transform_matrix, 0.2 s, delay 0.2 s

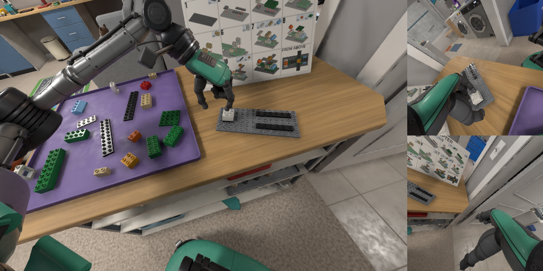R 390 -303 278, 0 0 -100, 100 -1 0, 96, tips 15 -12 123, 21 106 124, 4 106 125, -13 107 122, -28 104 102. L 519 139 73, -1 0 -100, -8 100 0, 28, tips 15 -17 124, 15 -76 125, 7 -43 73, -10 -41 64, -22 -40 57. Base. Camera 234 32 347, 53 30 -79, 34 -93 -13
right matrix: 0.011 1.000 -0.001 0.390 1.000 -0.011 0.003 -0.303 0.003 -0.001 -1.000 0.278; gripper: 0.096; thumb: 0.015 -0.012 0.123; index: 0.021 0.106 0.124; middle: 0.004 0.106 0.125; ring: -0.013 0.107 0.122; little: -0.028 0.104 0.102
left matrix: -0.996 -0.085 -0.008 0.519 -0.085 0.996 0.002 0.139 0.008 0.003 -1.000 0.073; gripper: 0.028; thumb: 0.015 -0.017 0.124; index: 0.015 -0.076 0.125; middle: 0.007 -0.043 0.073; ring: -0.010 -0.041 0.064; little: -0.022 -0.040 0.057
base: 0.000 0.000 0.000

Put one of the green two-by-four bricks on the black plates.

right matrix: 0.011 1.000 -0.001 0.390 1.000 -0.011 0.002 -0.303 0.002 -0.001 -1.000 0.278
left matrix: -0.999 0.026 -0.020 0.457 0.025 1.000 0.006 0.214 0.020 0.005 -1.000 0.077; thumb: 0.016 -0.016 0.124; middle: 0.007 -0.043 0.074; ring: -0.010 -0.041 0.065; little: -0.022 -0.040 0.059
